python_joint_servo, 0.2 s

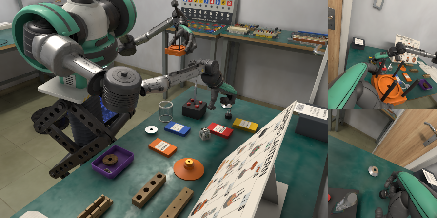R joints 80 18 -85 82 64 -53 16, 542 86 45, -2 -2 -100, 63 78 -3, 33, tips 15 14 109, 15 80 110, 7 44 74, -10 40 65, -22 38 59. L joints -15 39 42 130 110 -84 19, 324 247 215, -24 -81 -53, -96 28 0, 70, tips 15 -5 125, 23 -91 126, 6 -91 125, -10 -43 56, -22 -42 51. Torso joints 236. Base. Camera 616 -802 561, -28 81 -52, 95 32 -1
right.servo_j([1.390, 0.308, -1.478, 1.431, 1.111, -0.925, 0.286])
right.gripper.move(0.033)
right.move_thumb(0.015, 0.014, 0.109)
right.move_index(0.015, 0.080, 0.110)
right.move_middle(0.007, 0.044, 0.074)
right.move_ring(-0.010, 0.040, 0.065)
right.move_little(-0.022, 0.038, 0.059)
left.servo_j([-0.268, 0.677, 0.729, 2.268, 1.912, -1.463, 0.340])
left.gripper.move(0.070)
left.move_thumb(0.015, -0.005, 0.125)
left.move_index(0.023, -0.091, 0.126)
left.move_middle(0.006, -0.091, 0.125)
left.move_ring(-0.010, -0.043, 0.056)
left.move_little(-0.022, -0.042, 0.051)
torso.move(0.236)
base.move(0.000, 0.000, 0.000)

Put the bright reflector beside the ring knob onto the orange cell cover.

right.servo_j([1.377, 0.124, -1.466, 1.214, 1.139, -0.885, 0.183])
right.move_middle(0.007, 0.043, 0.074)
right.move_ring(-0.010, 0.040, 0.066)
right.move_little(-0.021, 0.038, 0.059)
left.servo_j([-0.268, 0.676, 0.731, 2.268, 1.913, -1.464, 0.340])
left.gripper.move(0.056)
left.move_thumb(0.016, -0.030, 0.123)
left.move_index(0.022, -0.078, 0.127)
left.move_middle(0.006, -0.078, 0.123)
left.move_little(-0.021, -0.041, 0.052)
